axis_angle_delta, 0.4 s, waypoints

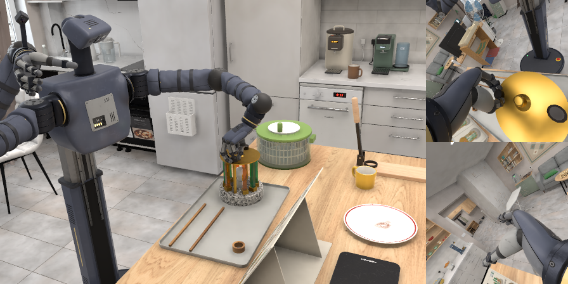R 517 -379 647, 95 29 -13, 30 -95 5, 96, tips 15 -12 123, 21 106 124, 4 106 125, -13 107 122, -28 104 102. L 546 225 189, 0 -1 -100, 55 84 -1, 18, tips 16 -29 124, 23 -61 125, 7 -62 125, -10 -43 56, -22 -42 51. Camera 1409 -893 866, -60 70 -40, 77 63 -6

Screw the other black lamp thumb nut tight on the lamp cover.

right position: 0.0 -0.1 0.0; rotation: 0.67 -0.61 0.43 0.1
left position: 0.0 -0.1 0.1; rotation: 0.04 -0.01 -1.00 16.7; gripper: 0.3; thumb: -0.1 -0.8 -0.2; index: 0.0 0.4 -0.1; middle: -0.1 0.3 -0.2; ring: 0.0 0.0 0.0; little: 0.0 0.0 0.0
